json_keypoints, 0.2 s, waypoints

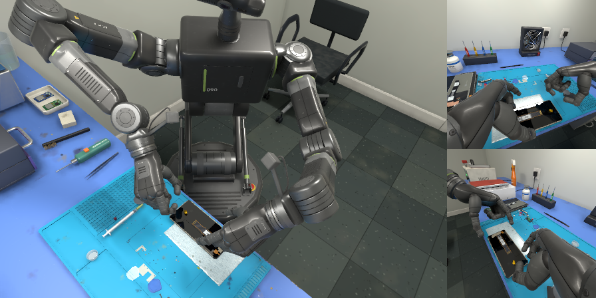R 553 -142 54, 8 54 -84, 99 -15 0, 12, tips 17 28 106, 17 65 108, 6 43 74, -10 40 66, -21 39 60. L 628 -56 71, -46 -45 -76, -70 71 0, 55, tips 15 1 124, 15 -95 126, 6 -44 74, -10 -41 66, -21 -39 60. Camera 946 -109 655, -68 11 -72, 7 99 8
{"right": {"points": [543.1, -206.5, 154.7, 537.0, -139.3, 54.2, 568.1, -144.0, 54.2], "thumb": [17.2, 28.0, 106.2], "index": [17.4, 65.4, 108.0], "middle": [6.2, 43.5, 74.0], "ring": [-9.6, 39.8, 66.2], "little": [-21.1, 39.2, 59.7]}, "left": {"points": [683.9, -2.4, 162.5, 602.1, -29.7, 70.9, 654.8, -83.1, 70.6], "thumb": [15.2, 1.0, 124.1], "index": [15.2, -94.5, 125.5], "middle": [6.3, -43.5, 74.3], "ring": [-9.6, -40.5, 66.3], "little": [-21.4, -39.1, 59.6]}}

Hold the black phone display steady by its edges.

{"right": {"points": [542.8, -205.6, 155.4, 536.7, -138.4, 55.0, 567.9, -143.1, 54.9], "thumb": [17.2, 27.9, 106.3], "index": [16.9, 65.9, 107.5], "middle": [6.1, 43.6, 73.3], "ring": [-9.7, 39.8, 66.3], "little": [-20.9, 39.2, 60.2]}, "left": {"points": [683.6, -2.2, 162.3, 601.9, -29.6, 70.8, 654.6, -82.9, 70.4], "thumb": [15.2, 1.2, 124.0], "index": [15.3, -94.3, 124.9], "middle": [6.3, -43.5, 74.4], "ring": [-9.7, -40.6, 66.4], "little": [-21.3, -39.1, 59.2]}}
